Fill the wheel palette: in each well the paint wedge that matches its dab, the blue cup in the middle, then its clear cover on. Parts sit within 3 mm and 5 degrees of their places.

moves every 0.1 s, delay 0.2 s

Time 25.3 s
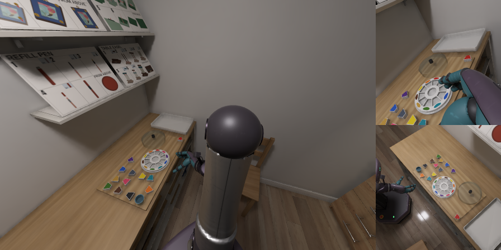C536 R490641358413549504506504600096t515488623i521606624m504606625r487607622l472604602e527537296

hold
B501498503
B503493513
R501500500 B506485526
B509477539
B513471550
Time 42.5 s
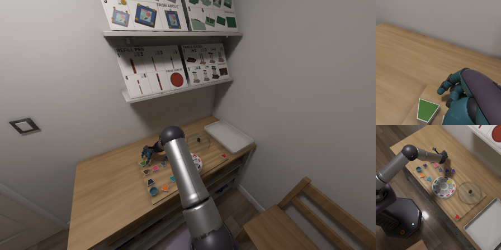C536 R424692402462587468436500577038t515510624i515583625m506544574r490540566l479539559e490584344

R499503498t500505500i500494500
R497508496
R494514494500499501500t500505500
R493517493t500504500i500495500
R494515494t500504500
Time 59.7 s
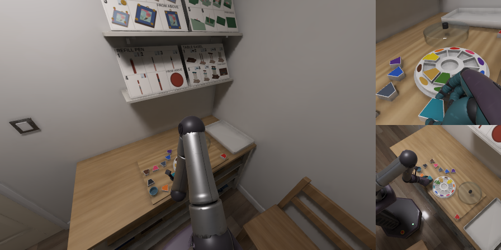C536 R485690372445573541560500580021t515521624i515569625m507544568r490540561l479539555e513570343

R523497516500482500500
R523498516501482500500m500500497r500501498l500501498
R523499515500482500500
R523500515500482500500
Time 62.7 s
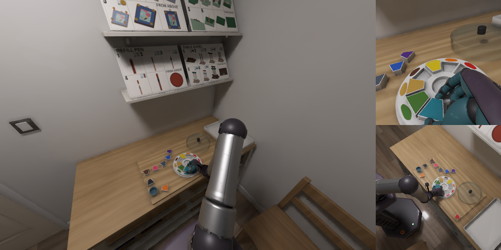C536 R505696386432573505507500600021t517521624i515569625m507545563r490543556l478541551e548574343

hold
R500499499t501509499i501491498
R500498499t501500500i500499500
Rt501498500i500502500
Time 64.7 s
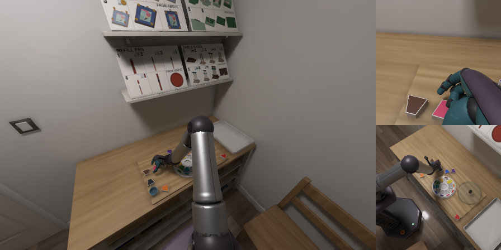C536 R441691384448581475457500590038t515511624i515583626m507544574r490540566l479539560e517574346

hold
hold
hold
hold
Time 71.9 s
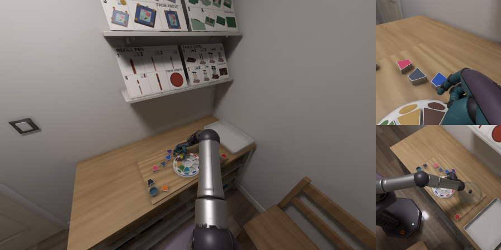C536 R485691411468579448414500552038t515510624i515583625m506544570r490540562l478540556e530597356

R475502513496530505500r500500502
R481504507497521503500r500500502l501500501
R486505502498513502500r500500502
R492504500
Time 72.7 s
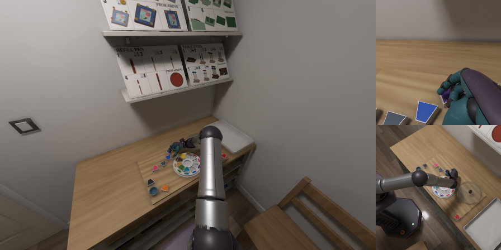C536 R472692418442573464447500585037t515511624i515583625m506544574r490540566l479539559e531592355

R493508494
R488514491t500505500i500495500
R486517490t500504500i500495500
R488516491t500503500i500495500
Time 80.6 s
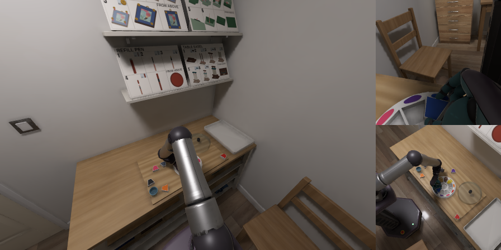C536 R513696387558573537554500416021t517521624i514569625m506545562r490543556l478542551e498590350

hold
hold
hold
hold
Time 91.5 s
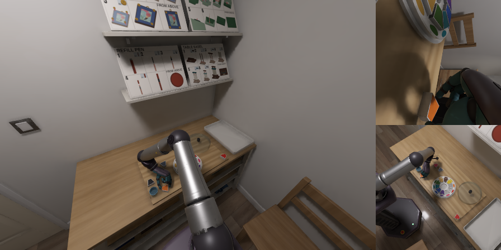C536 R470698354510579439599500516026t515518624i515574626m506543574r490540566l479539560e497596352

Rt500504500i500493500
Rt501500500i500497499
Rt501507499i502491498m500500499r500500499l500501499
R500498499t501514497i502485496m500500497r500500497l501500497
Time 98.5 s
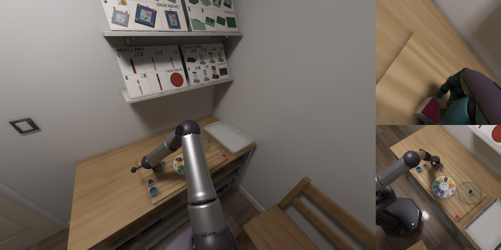C536 R445698390519598509458500591026t515518624i515574625m507543574r490540566l479539560e506580348

Rt500504500i500495500
Rt500502500i500497500
Rt500508499i501491498m500500498r500500498l500501498
R501499499t501515497i502485496m500500497r500500497l501500497
R501491499t501517496i502483495m500500497
R504481500500499500500t501518496i502482495m500500497r500500497l501500497
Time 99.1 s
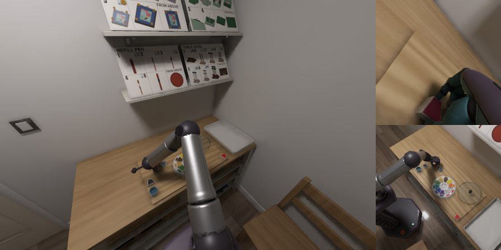C536 R445698390519598509458500591021t515520624i515570625m507544572r490540565l479539558e506580348

R519471503500491500500m500500497r500500497e526476490
R538468507500481500500m500500497l500500498e545469487
R558476510500470500500t501518496m500500497r500500497l500500498e563471487
R569486512500463501500
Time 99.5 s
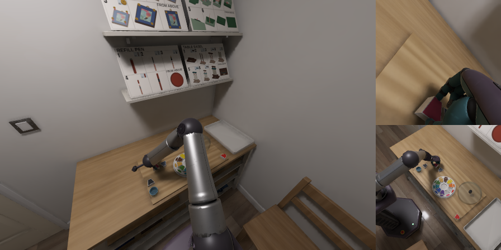C536 R450691391519598510451500587020t515521624i515569625m507544569r491540561l479539555e513574345

R574495512500461501500m500500497r500500497l500501498
R574499511500461500500
R572500510500462500500m500500497r499501498l500501498
R570500510500463500500
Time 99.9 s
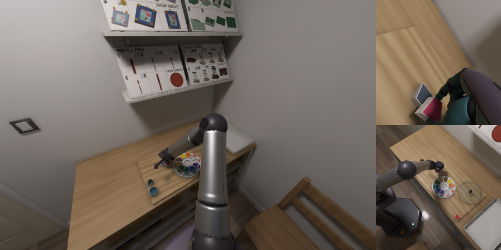C536 R472688396512598517420499560020t515521624i515569625m507544565r491540558l479540553e535568341

R569500511499464500500e541507492
R568501511499465500500m500501499r500501499l500501499e533510495
R567500511500465500500e528514498
R567501511500466500500
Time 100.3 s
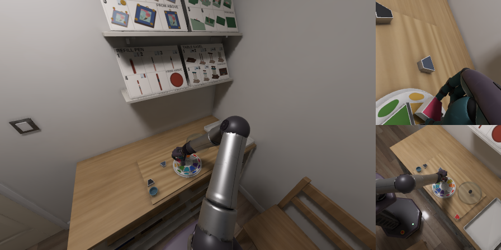C536 R493688400505598521403500522021t515521624i515569625m507544563r490541557l479541552e550570338

R563503510500468500500r500502499
R555505509499472500500
R539510506499480500500
R524512503500487499500
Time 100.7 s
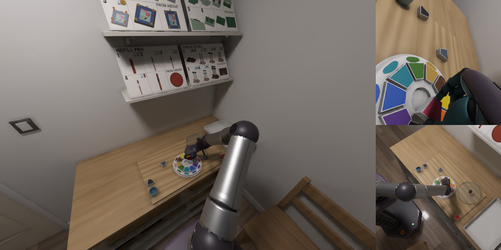C536 R513689404497598521401500486021t515521624i515569625m507545563r490542556l478541551e559576339

R511509500
hold
R501501499
hold
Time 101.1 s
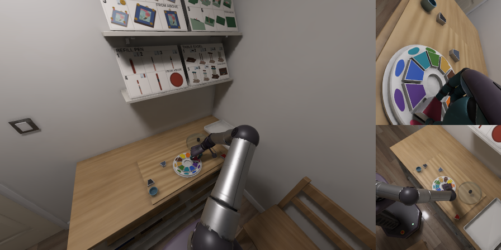C536 R520692404495598521403500474021t515521624i515569625m507545563r490543556l478541551e561581341

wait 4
R499498499
hold
hold
hold
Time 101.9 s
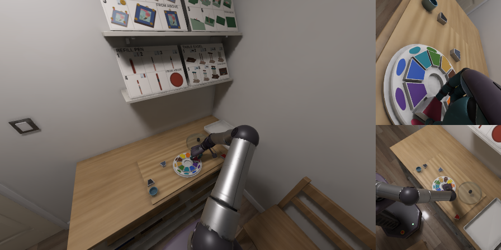C536 R519692405495598521403500475021t515521624i515569625m507545563r490543556l478541551e561581341

hold
R499501498500499500500
R498503498500498500500
R498504498
R499505498
R500505498
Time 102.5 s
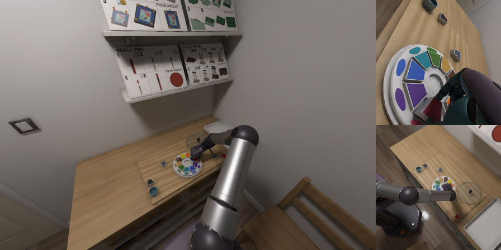C536 R519692405495598520404500473021t515521624i515569625m507545563r490543556l478541551e560582342

R500505498
R500505499
R499506499t500518496
hold
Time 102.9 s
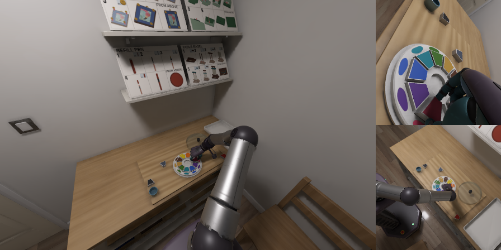C536 R519694404495598521404500473021t515521624i515569625m507545563r490543556l478541551e561583342

hold
hold
hold
Rt500509498i502491498
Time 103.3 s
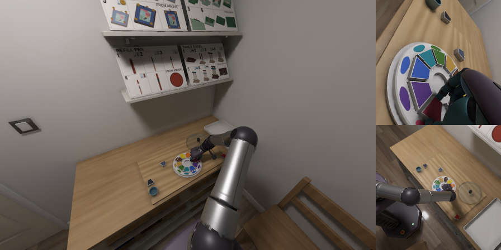C536 R519696404495598520404500473021t515521624i515569625m507545563r490543556l478541551e561584342

R500498499t501500500i500500501
Rt500498500i500502500
R500496499t500496500i500504500
R502489499501503500500t500490500i500512499m500499503r500499502l500499501
R505482500502508500500t500490500i500513500m500499506r500497503l501497503
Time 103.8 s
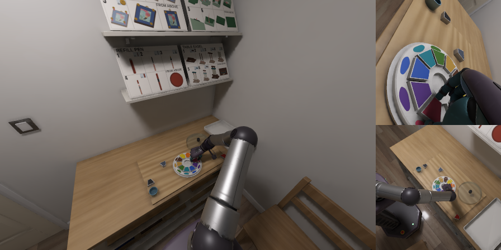C536 R519695404495598520404500473025t515518624i515571625m507545563r490543556l478541551e561584342

R514482503504520500500t500495500i500509500r500498506l500498505
R523486507506533501500m499500506r500499504
R530493509507543500500m499500506r500500503l500500502
R533496510508548500500r500500502l500501503
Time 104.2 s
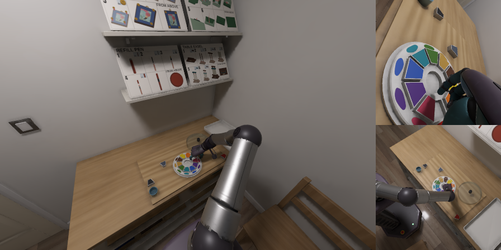C536 R523690406499597524400501491038t515510624i515583625m507543569r490540561l478539555e564578337

R533499511508548498500r500500502
R532500511508547497500r500500502
R531500510507545496500r500500502l501500501
R530499510506544495500r500500502
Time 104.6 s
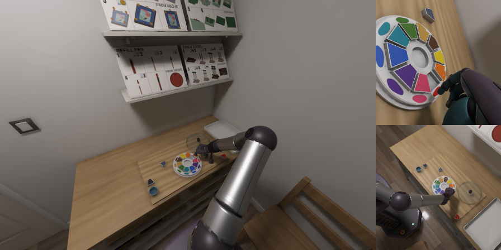C536 R534690410514595529410500543038t515511624i515583625m506543574r490540564l478540558e570575330

R530499510506544494500r500500502e514511496
R530499512505545494500l500499501e508513504
R531500513504547493500e498514513
R533500514504549492500e484512523
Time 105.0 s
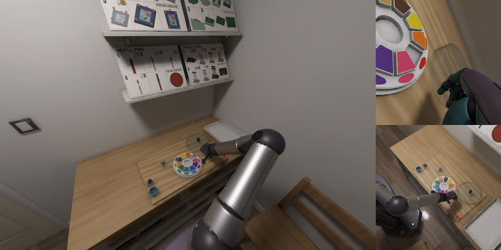C536 R544690414533591523442500581038t515511624i515583625m506543574r490540566l479540559e575577328

R533500515503550491500e474513530
R535500516501551490500e469517534
R536500517500551490500e468523536
R536501517498550490500e469532537
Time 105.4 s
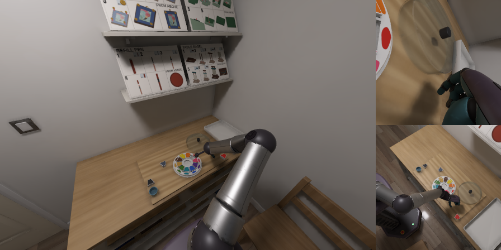C536 R556690418549587503493500600038t515511624i515583625m506543574r490540566l478539560e569581336

R534501516498547491500
R531501514497543492500
R526501510497536494500
R521502507497529495500
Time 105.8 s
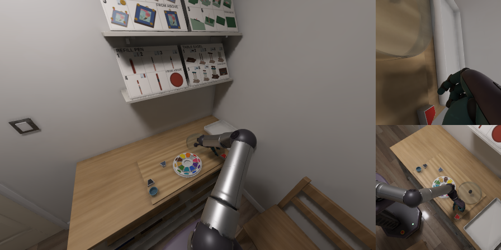C536 R568690423550582474546500589038t515511624i515583625m506543574r490540566l478539560e560592346

R516503504498520497500
R511504501499513498500
R507503499
hold
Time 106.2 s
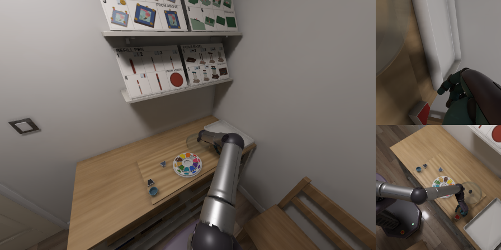C536 R574691424544579458569500573038t515511624i515583625m506543574r490540566l478539560e555601352

hold
hold
R501503496t500505500i500495500
R503508493
R506514489i500495500
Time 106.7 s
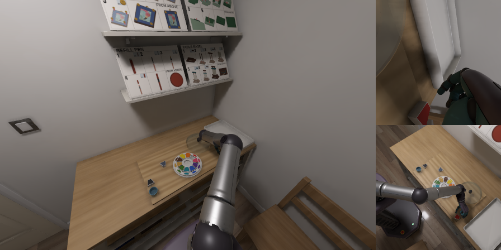C536 R575692424544579457570500571037t515511624i515582625m506543574r490540566l478539560e555602352

R508517488t500504500i500495500
R507515489i500495500
R505511492t500503500i500495500
R503506495t500504500i500495500
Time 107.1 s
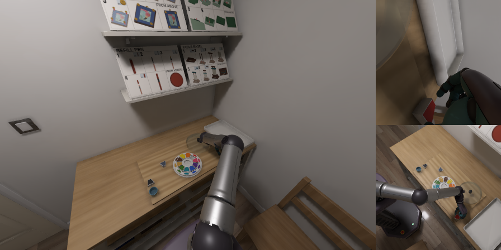C536 R577697421544579457570500571028t515517624i515576625m506543574r490540566l478539560e557603352

Rt500504500i500495500
Rt500504500i500495500
Rt500499500i500494500
Rt500504499i500496499
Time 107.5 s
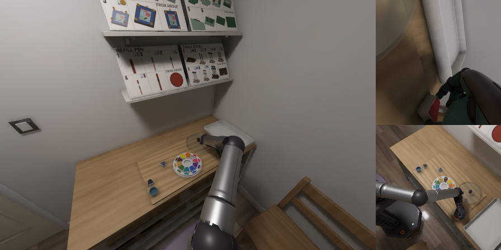C536 R578699420544579457570500571023t515519625i515570626m506543574r490540566l478539560e557604351

R499498499t500511498i501490498m500500498r500500498l500501498
R499489498t501518496i502485496m500500497r500500497l501500497
R498479499500498500500t501518496i502484495l501501497
R491471498500489500500t501518496i502483495m500500497r500500497l501501497
R482470496500477500500m500500497r500500497
R473477493500465500500m500500497l500500498e510456479
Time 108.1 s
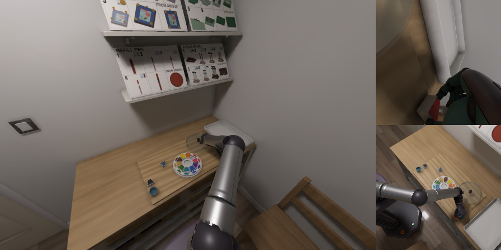C536 R578695420544579458569500572020t515521624i515569625m506543571r490540563l479540557e558600350

R467486491500457500500m500500497r500500497l500500498e512459477
R464494490500453500500e513464476
R464498490500451500500m500500497r500501497l500501498e514470476
R465499490500452500500e516475476
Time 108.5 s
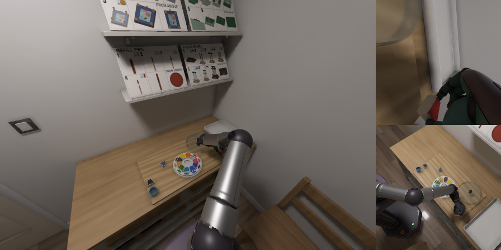C536 R570688419557579477537500593020t515521624i515569625m506543567r491540560l479540554e561586343

R467500490500454500500m500500497l500501498e519482477
R469500490500456501500m500501498r499501498e522488477
R471500490500458501500e526494477
R473499491500459501500e530500476
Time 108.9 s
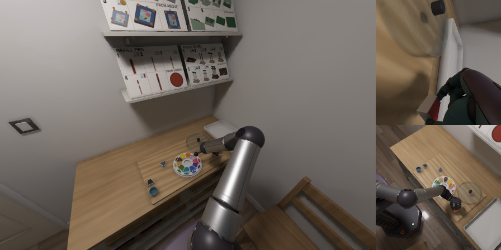C536 R559688418561578510484500599020t515521624i515569625m506544564r491541558l479541552e567579336

R474499492500459501500e534507475
R474499493500457501500r500502499e539514473
R473499493500455501500
R473499493501454500500
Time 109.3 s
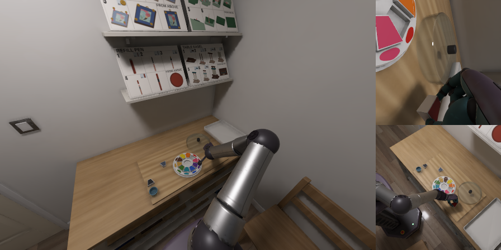C536 R549688416550579536441501581021t515521624i515569625m506544563r490542556l478541551e577579328

R474499493501453500500
R475499494501454500500
R477499495501455501500
R477499497500456501500e519541496
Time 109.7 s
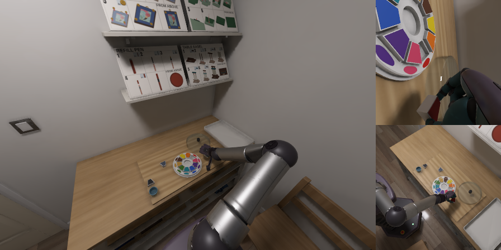C536 R539688415526579556409501541021t515521624i515569625m506544563r490543556l478541551e589589321

R478499498500457501500e510538505
R477499498500457500500e500533515
R476499498500457501500e493530522
R475500499500457501500
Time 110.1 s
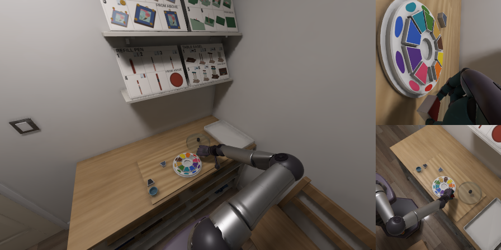C536 R530688414496579561400501492021t515521624i515569625m506544563r490543556l478541551e594601321

R475500499500457501500
R476503500500460500500
R479505499500464500500
R484509499500473500500
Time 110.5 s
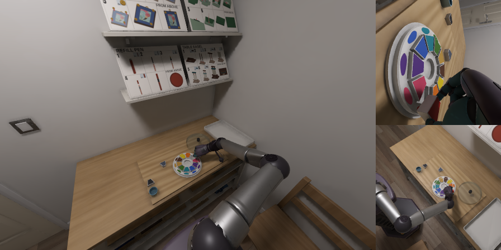C536 R521689413467579552416500446021t515521624i515569625m506544563r490543556l478541551e588610331

R489511499500483500500
R494509499500491500500
R497505499
hold
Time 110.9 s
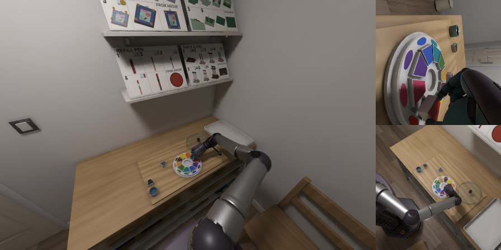C536 R515691412453579540435500424021t515521624i515569625m506544563r490543556l478541551e581615338

hold
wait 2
R500501499500501499500
R499502498500502499500
R499504498500502499500
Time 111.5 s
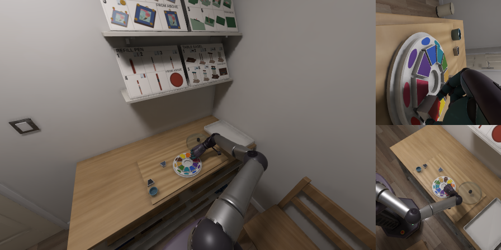C536 R515693412452579539437500423021t515521624i515569625m506544563r490543556l478541551e580616339

R499504498
R500505499
R500505499
R500505499
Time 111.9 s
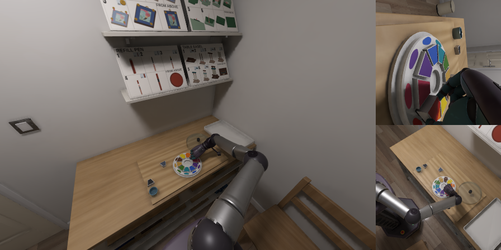C536 R515694412454579540435500424021t515521624i515569625m506544563r490543556l478541551e581616339

R500504499
hold
R500501499
hold
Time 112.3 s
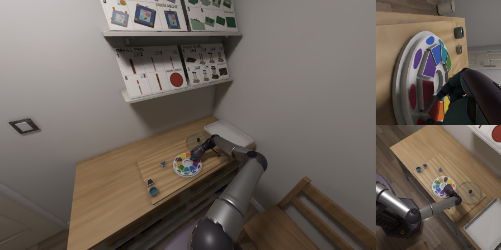C536 R515696412454579540435500424021t515521624i515569625m506544563r490543556l478541551e580617339

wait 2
Rt501514497i502487497
R500498499t501505499i501496499
Rt500499500i500501500
R499496499t500497500i500503500
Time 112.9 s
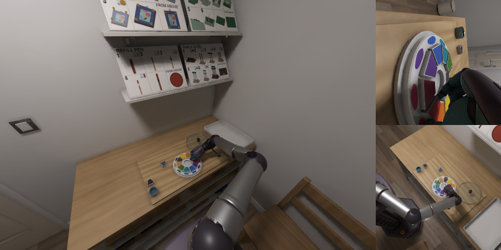C536 R515696412454579540435500424021t515521624i515569625m506544563r490543556l478541551e580617339

R499488498500501499500t500495500i500504500
R496479496499503498500t500483500i500518500m500499505r500498504l500500503
R489476489495509495500t500485500m500500506l500499503
R479478480491516492500t500490500m500500506r500498507l501498506
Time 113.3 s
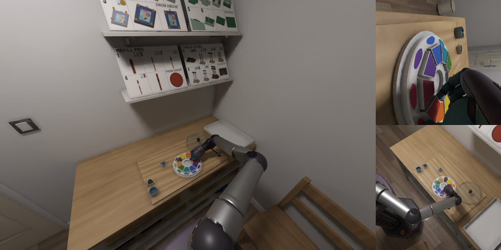C536 R515694412454580540435501424027t515517624i515574625m506544563r490543556l478541551e581615338

R471485473488523490500m500500506r500500504
R468491468485526489500m500499505r500500502l500500503
R467495467483528489500m500500504r500500502l500500502
R467497467482529490500m500500502r500500502l500500502
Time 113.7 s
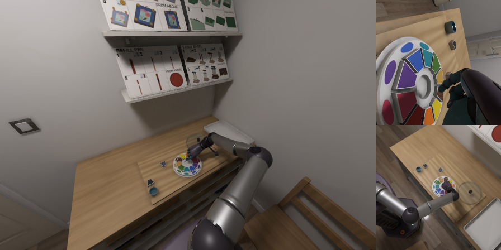C536 R509688406469587539422500437047t515504624i515589625m506544571r490541563l479539557e580601336

R466498467481530491500
R465498467480531493500r500500502
R464498466478532495500
R464498465477533497500r500499501
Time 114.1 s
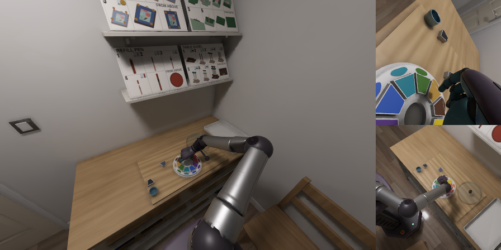C536 R499688395491596526406500466047t515504624i515590625m506543574r490541564l478539559e571586337

R463498462475535499500
R461499461473537502500
R461500459472539505500
R461500458472540508500
